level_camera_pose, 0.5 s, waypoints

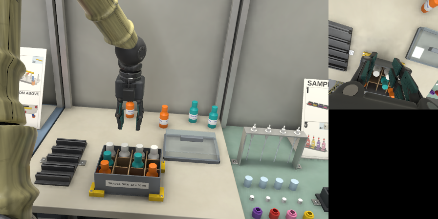R -74 494 831, 0 100 1, 100 0 -3, 42. Camera 639, 3 47 88, 100 -7 0
R482623458500600501600500497042

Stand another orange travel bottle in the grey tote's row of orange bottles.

R504625500500600500600500496042
